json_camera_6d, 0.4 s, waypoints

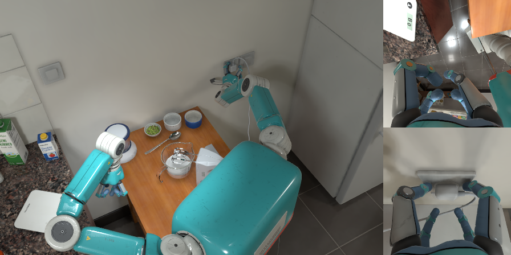R 222 -294 2080, 32 -73 60, 63 -31 -71, 61, tips 0 -45 122, 46 0 123, 0 30 122, -32 0 123. L -272 223 1383, -11 79 60, 55 -46 70, 6, tips 0 0 123, 19 0 91, 0 -19 91, -19 0 91. Base. Camera 1561, -3 -66 -75
{"right": {"position": [0.222, -0.294, 2.080], "rotation": [-0.705, -0.609, -0.362, 0.633, -0.310, -0.710], "gripper": 0.061, "thumb": [0.000, -0.045, 0.122], "index": [0.046, 0.000, 0.123], "middle": [0.000, 0.030, 0.122], "ring": [-0.032, 0.000, 0.123]}, "left": {"position": [-0.272, 0.223, 1.383], "rotation": [-0.830, -0.405, 0.384, 0.547, -0.457, 0.701], "gripper": 0.006, "thumb": [0.000, 0.000, 0.123], "index": [0.019, 0.000, 0.091], "middle": [0.000, -0.019, 0.091], "ring": [-0.019, 0.000, 0.091]}, "base": [0.000, 0.000, 0.000]}

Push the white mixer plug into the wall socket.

{"right": {"position": [0.220, -0.295, 2.081], "rotation": [-0.705, -0.609, -0.364, 0.634, -0.311, -0.708], "gripper": 0.084, "thumb": [0.000, -0.049, 0.124], "index": [0.047, 0.000, 0.124], "middle": [0.000, 0.046, 0.122], "ring": [-0.045, 0.000, 0.123]}, "left": {"position": [-0.273, 0.224, 1.384], "rotation": [-0.830, -0.404, 0.384, 0.547, -0.457, 0.701], "gripper": 0.006, "thumb": [0.000, 0.000, 0.123], "index": [0.019, 0.000, 0.091], "middle": [0.000, -0.019, 0.091], "ring": [-0.019, 0.000, 0.091]}, "base": [0.001, 0.000, -0.001]}
